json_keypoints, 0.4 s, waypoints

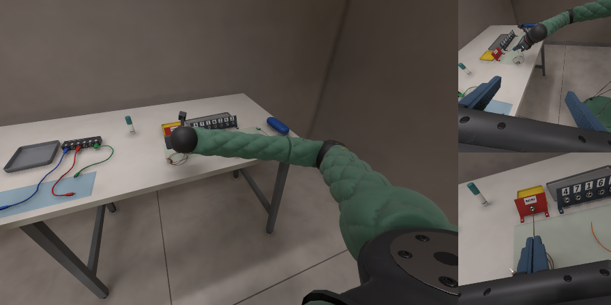R 820 -197 87, 84 -12 -53, -14 -99 0, 1. L 609 240 299, 16 -86 -49, -95 0 -31, 110. Camera 137 -42 526, 69 -40 -60, -49 -87 0
{"right": {"points": [719.2, -183.1, 149.6, 821.7, -187.3, 86.5, 818.8, -207.6, 86.5]}, "left": {"points": [589.6, 342.5, 357.8, 546.9, 239.6, 278.9, 670.6, 239.7, 318.9]}}

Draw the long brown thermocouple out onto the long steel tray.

{"right": {"points": [719.4, -182.4, 150.2, 821.2, -187.2, 86.1, 818.3, -207.0, 86.2]}, "left": {"points": [589.8, 342.2, 357.9, 547.2, 239.5, 278.8, 670.8, 239.6, 318.9]}}
